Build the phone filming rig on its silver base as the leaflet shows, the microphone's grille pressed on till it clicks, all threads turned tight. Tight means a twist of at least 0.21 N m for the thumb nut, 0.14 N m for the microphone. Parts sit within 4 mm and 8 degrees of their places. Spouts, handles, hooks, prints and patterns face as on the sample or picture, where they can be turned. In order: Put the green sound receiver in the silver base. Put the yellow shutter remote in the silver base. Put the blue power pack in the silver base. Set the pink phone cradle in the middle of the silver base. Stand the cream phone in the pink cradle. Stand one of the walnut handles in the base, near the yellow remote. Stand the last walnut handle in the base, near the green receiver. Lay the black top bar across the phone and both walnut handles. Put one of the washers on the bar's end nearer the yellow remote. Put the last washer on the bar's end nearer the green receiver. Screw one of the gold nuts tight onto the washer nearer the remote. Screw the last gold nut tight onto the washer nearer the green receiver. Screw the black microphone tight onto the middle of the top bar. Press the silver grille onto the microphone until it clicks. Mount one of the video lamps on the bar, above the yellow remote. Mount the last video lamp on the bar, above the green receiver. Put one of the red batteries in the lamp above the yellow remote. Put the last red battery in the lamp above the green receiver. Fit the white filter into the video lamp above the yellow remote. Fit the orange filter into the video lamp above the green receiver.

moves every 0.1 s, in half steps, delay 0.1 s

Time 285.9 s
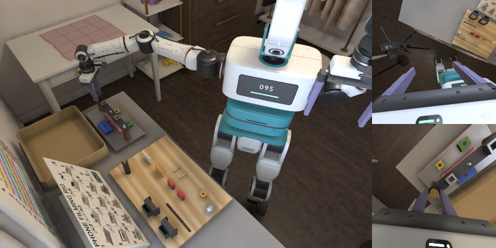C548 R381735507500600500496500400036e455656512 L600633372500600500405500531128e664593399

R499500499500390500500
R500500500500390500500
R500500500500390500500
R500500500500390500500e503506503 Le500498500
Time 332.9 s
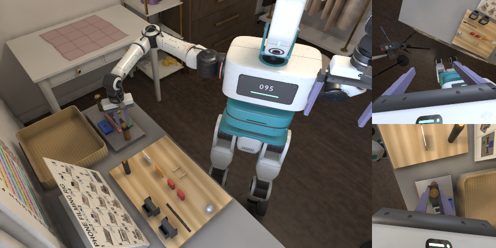C548 R424735456500600500401500484029e461655520 L600633372500600500405500531128e664593399

R501500499500564500500
hold
R501500499500504500500
hold
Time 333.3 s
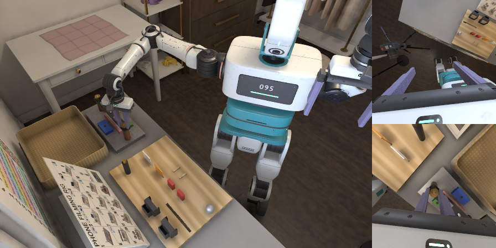C548 R424735456500600500403500523029e460655520 L600633372500600500405500531128e664593399

hold
R501500499500498500510
R501500499500498500507
hold
hold
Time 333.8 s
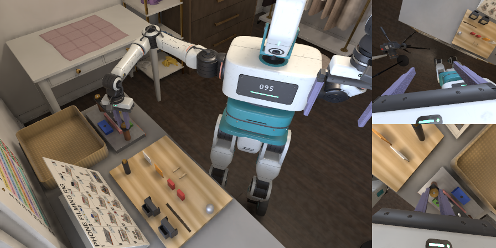C548 R424735455500600500403500523039e460655520 L600633372500600500405500531128e664593399

R499500501500492500500
R499500501500454500500
R500500500500412500500e499502499
R500500500500394500500
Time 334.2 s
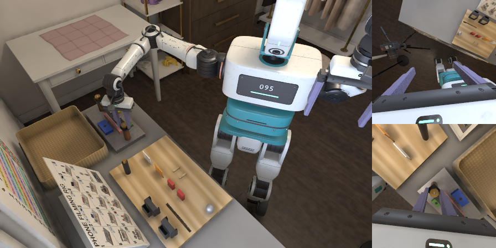C548 R424735456500600500400500499036e460655520 L600633372500600500405500531128e664593399

R499500499500390500500e499502499
R500500500500390500500
R500500500500390500500
R499500501500390500500e500500500
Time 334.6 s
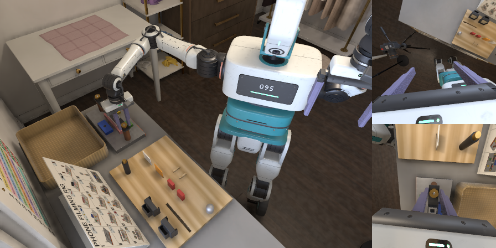C548 R424735455500600500433500426036e460654520 L600633372500600500405500531128e664593399

R500500500500390500500
R500500500500390500500e500502500
R500500500500390500500
R500500500500390500500e500500500
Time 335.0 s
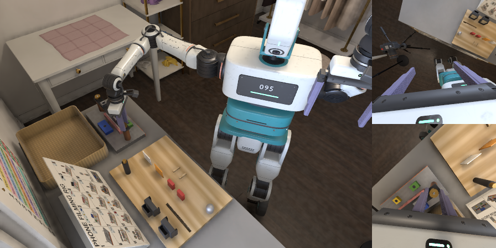C548 R424735455500600500511500401036e460654520 L600633372500600500405500531128e664593399

R500500500500388500500
R500500500500388500500e501504504
R500500500500390500500
R500500500500390500500
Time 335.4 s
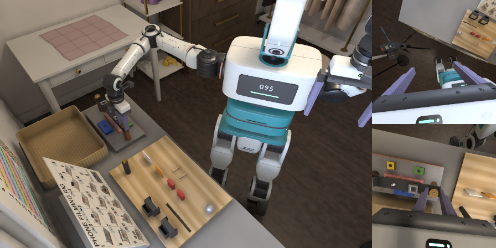C548 R424735455499600500581500442036e460655520 L600633372500600500405500531128e664592399

R500500500501390499500e499502499
R500500500499390499500
R500500500499390499500
R500500500500390500500e499500499
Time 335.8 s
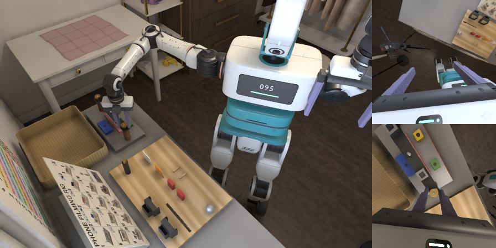C548 R424735456500600500598500521036e461654520 L600633372500600500405500531128e664593399

R499500499500390500500
R500500500500390500500e500502500
R500500500500390500500
R500500500500390500500
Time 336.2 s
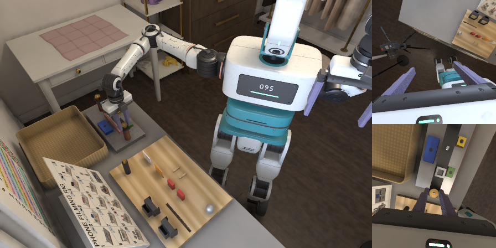C548 R424735455500600500550500587036e460654520 L600633372500600500405500531128e664593399

R500500500500390500500e499500499
R500500500500390500500
R500500500500398500500e499504499
R500500500500436500500
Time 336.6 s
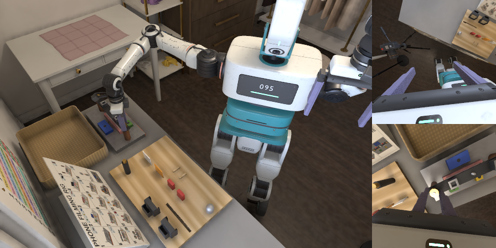C548 R424735455500600500470500595036e460654520 L600633372500600500405500531128e664593399

hold
R500500500500496500500
hold
hold
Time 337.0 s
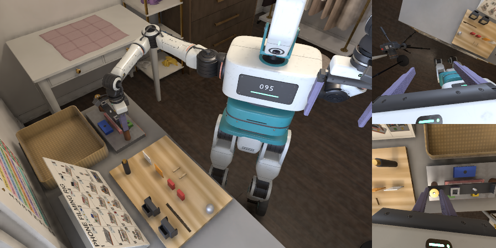C548 R424735455500600500452500588036e460654520 L600633372500600500405500531128e664593399

R500500500500502500487
hold
hold
R500500500
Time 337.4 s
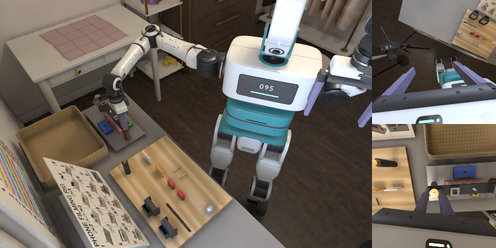C548 R424735455500600500453500588029e460654520 L600633372500600500405500531128e664593399

R500500500500508500500
R500500500500546500500
R500500500500588500500e499504499
R500500500500606500490
